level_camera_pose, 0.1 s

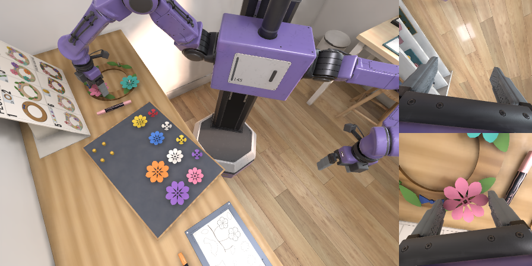R -402 684 582, 0 100 0, 82 0 -58, 77. L 526 649 232, 1 100 0, 100 -1 -6, 94. Base. Camera 739, 5 88 48, 100 -6 0
R399671396500600500582500442077 L631662308501600500600499494094 B500500500

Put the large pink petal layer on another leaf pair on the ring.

R399673395500600500582500442076
